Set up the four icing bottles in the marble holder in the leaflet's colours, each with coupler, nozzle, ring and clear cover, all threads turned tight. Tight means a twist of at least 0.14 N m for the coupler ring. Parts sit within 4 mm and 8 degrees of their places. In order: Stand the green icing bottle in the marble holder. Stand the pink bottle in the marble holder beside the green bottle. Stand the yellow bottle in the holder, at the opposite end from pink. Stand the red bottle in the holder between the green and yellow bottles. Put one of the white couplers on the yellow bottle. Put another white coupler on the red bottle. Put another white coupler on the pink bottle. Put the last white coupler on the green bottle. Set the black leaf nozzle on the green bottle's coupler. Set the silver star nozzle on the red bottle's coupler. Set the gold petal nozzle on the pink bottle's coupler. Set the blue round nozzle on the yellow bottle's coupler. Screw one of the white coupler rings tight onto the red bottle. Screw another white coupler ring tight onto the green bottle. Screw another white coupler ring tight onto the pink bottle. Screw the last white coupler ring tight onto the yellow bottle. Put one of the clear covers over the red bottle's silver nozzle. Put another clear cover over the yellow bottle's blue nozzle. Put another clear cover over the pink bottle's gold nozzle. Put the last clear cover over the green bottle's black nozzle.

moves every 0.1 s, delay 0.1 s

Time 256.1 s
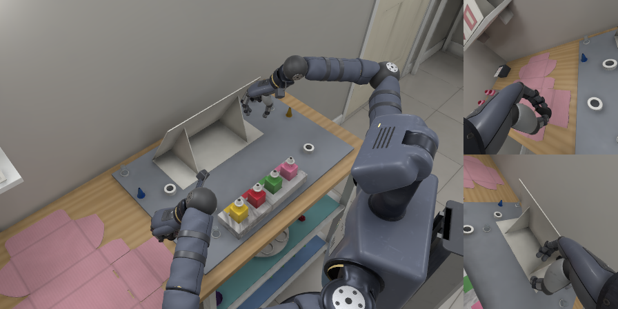C548 R523718499500600500405500532041t515519624i524575626m506575626r490540566l479539559e623686508 L462736395501600502598499483011t516466624i524440625m507440625r490458556l478458551e478700308

L541497533502517499500e497498525
L541496533502517499500
L540496533501517498500
L540496533501517498500
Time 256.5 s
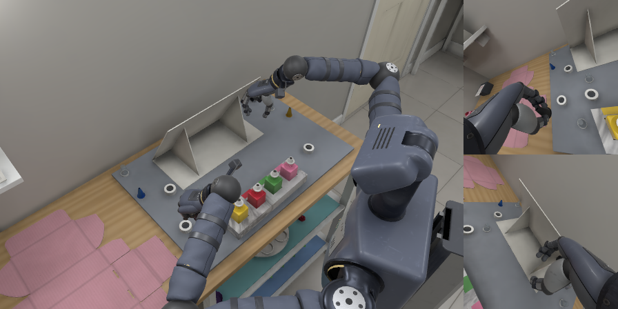C548 R523718499500600500405500532041t515519624i524575626m506575626r490540566l479539559e623686508 L480734410503600503591498458011t516466624i524440625m507440625r490458556l478458551e477699319

L540496533502517499500
L540496533502517499500
L540496533501517499500e504495533
L540496533501517499500
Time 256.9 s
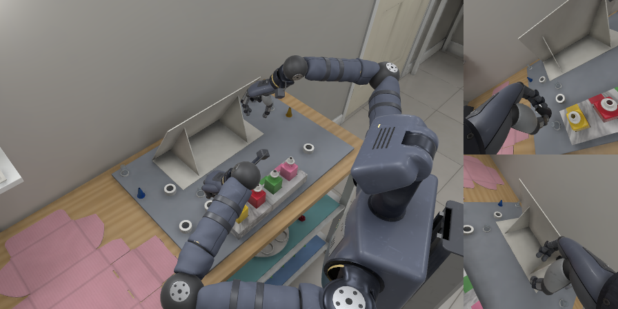C548 R523718499500600500405500532041t515519624i524575626m506575626r490540566l479539559e623686508 L500732427506600503574497433011t516466624i524440625m507440625r490458556l478458551e478699338

L540496533502516499500
L540497533502516498500
L539496534502516499500
L540497533502516499500
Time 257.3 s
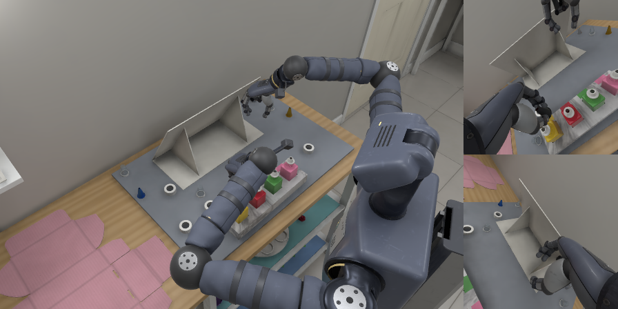C548 R523718499500600500405500532041t515519624i524575626m506575626r490540566l479539559e623685508 L515731440508600503558498419011t516466624i524440625m507440625r490458556l478458551e480699349

L540500532501516499500
L539504532502516499500e514493530
L533511527502518499500e511485520
L524516520502518499500e506488510
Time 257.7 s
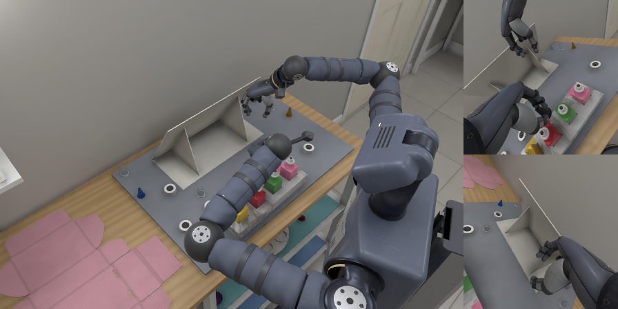C548 R523718499500600500405500532041t515519624i524575626m506575626r490540566l479539559e623686508 L534733456510599502532498405011t516466624i524440625m507440625r490458556l478458551e488696367

L512516511502514499500e501498502
L504513503502509499500
L500507499
L499503499
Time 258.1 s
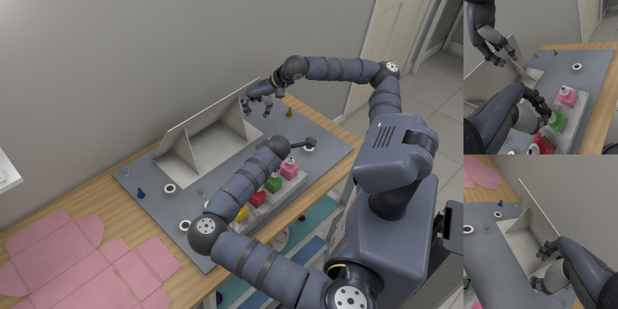C548 R523718499500600500405500532041t515519624i524575626m506575626r490540566l479539559e623686508 L537739459511599502517500402011t516466624i524440625m507440625r490458556l478458551e488696368

hold
L500500500
L500501499
L501504499501500504500
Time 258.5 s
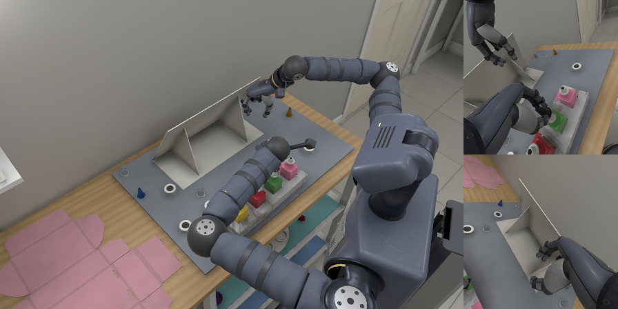C548 R523718499500600500405500532041t515519624i524575626m506575626r490540566l479539559e623686507 L537739459512599502518500402011t516466624i524440625m507440625r490458556l478458551e488696367

L502507499503500509500
L503510499503500509500
L502513499502500506500
L501513499
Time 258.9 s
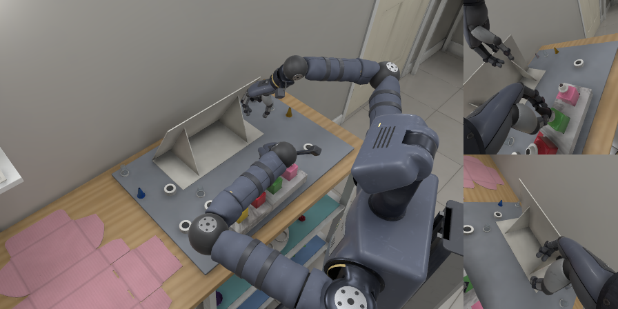C548 R523718499500600500405500532041t515519624i524575626m506575626r490540566l479539559e623686507 L538743458501600506517505402011t516466624i524440625m507440625r490458556l478458551e489696368

L500509499
L499505499
hold
L500501500
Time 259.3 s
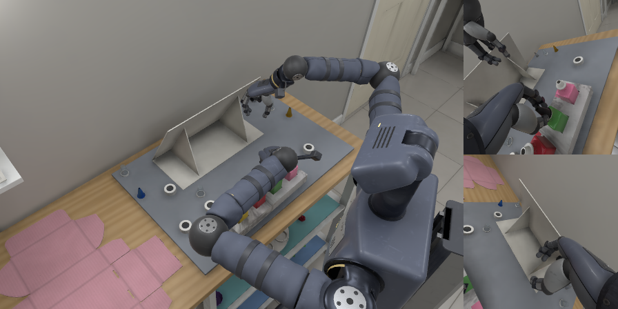C548 R523718499500600500405500532041t515519624i524575626m506575626r490540566l479539559e623686507 L538746458500600507517506402011t516466624i524440625m507440624r490458556l478458551e489698369

hold
R500501501t500504500i499496499m500496499 Lt501491497i499505498m499504498
R504502504500501500500m500497499 Lt500497499i499502499m500501499
R511505508500503500500t500502500i500497500m500497500 Lt500501500i500499500m500499500
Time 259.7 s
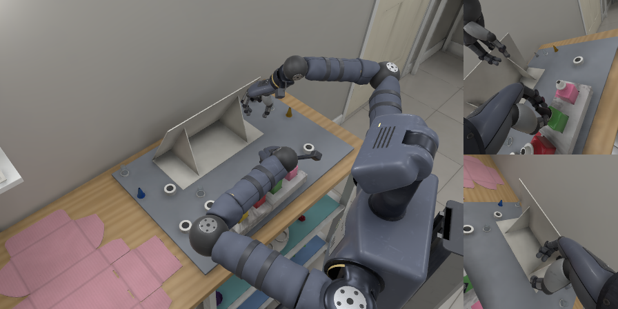C548 R523718499500600500405500532036t515521624i524573625m506573625r490540566l479539559e623686507 L538746458500600506517506402011t516467624i524440625m506440624r490458556l478458551e489698369

R520510515500506500500t500504499i500499500m500498499 Lt500502500i500498500m501498500
R528514523500509500500t501510498i500496500m500495499r500500497l500500498 L500500500t500503500i500497500m500496500
R533516531500511500500t500501500i500499500m500499500r500499500l501500500 L500495500t500504500i500496500m500495500
R533517537500513500500t500505500i500497500m500497500r500500499l500500499 L500486500t500512500i500488500m500488500r500500503l500502504
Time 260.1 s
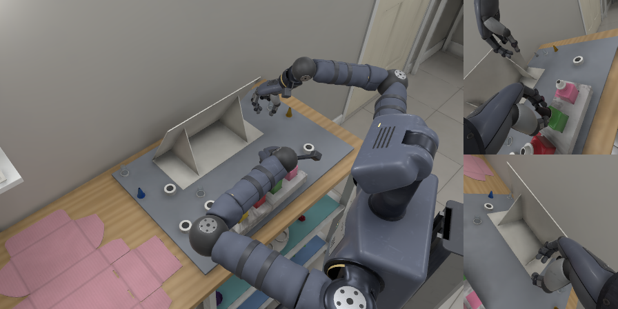C548 R534724510500600500410500544025t516528623i524569625m506568624r490540565l479539558e635695505 L538745458500600506517506402019t515470624i524436625m506436624r490458556l478458551e489698369

R529515542500514500500t499495501i500502500m500503501r500500501l500500501 L499473499500499500500m500490501r500501504l500501503e500480499
R523514545501514500500 L497464496500497500500i499493500m500493501r500502507l501502506e500473498
R516511549501514499500r500500501 L488467484499493500500l501501504e495472488
R509508551500514499500 L479477472499491500500r499499503l500500503e488478475
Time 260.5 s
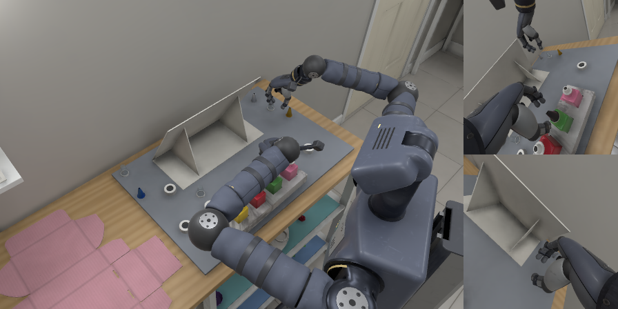C548 R544730527500600500420500560031t515524624i524570625m506571625r490540566l478539559e641701502 L537733457500600506521506402039t515480624i524426625m507426625r490459562l479461556e489691368

R500506552500514500500 L473486465499492500500t500500501r500500502l500500502e483489465
R492503552501514500500 L471491463500493499500r500500502e483494461
R486500551501513500500 L471495462499493499500e484498459
R483499551501512500500 L472496462499493500500l500500501e487498459
